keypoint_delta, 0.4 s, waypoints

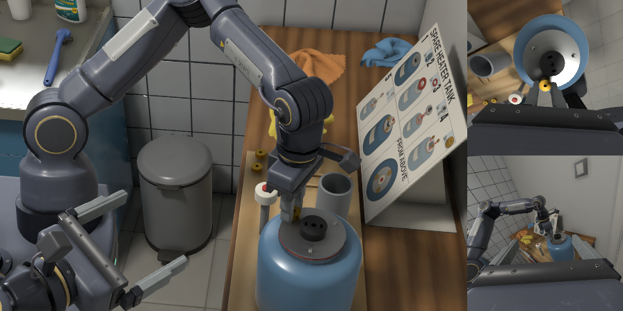R -97 600 537, 70 14 70, 67 21 -71, 110. L 114 791 765, 0 100 0, -55 0 -84, 23. Base. Camera 1773, 1 66 75, 100 -2 0

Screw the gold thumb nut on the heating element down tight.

R500500500500500500500500500 L503500502485500533514500468 B500500500
